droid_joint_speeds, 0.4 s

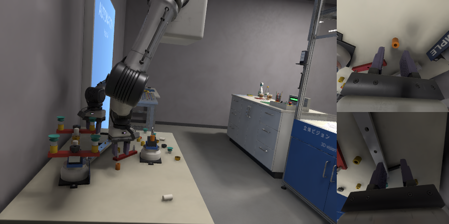R joints 25 32 -77 93 33 -71 -11, 331 -139 99, 0 0 -100, 97 -24 0, 33. L joints 21 28 -95 100 20 -72 21, 185 81 77, 0 0 -100, 92 39 0, 37. Torso joints 693. Base. Camera 134 1086 439, -13 -98 -18, -99 11 10

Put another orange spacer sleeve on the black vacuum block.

[0.00, 0.00, 0.00, 0.01, 0.00, -0.01, 0.00, 0.64, -0.02, -0.05, -0.02, -0.27, 0.00, 0.22, 0.03, 0.61, -0.002, 0.000, 0.000, 0.000]
